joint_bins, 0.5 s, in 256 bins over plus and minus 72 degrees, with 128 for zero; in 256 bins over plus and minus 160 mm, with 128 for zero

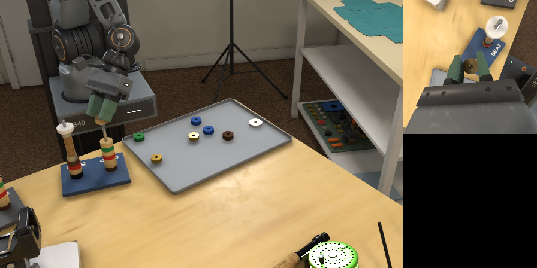R joints -18 2 135 -60 45 -64, 421 -5 183, 39 -52 -76, -80 -60 0, 29. Torso joints 412. Base. Camera 1396 -92 729, -79 28 -55, 36 93 -4

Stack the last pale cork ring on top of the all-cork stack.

128 131 129 125 126 132 62 128 128 128 128
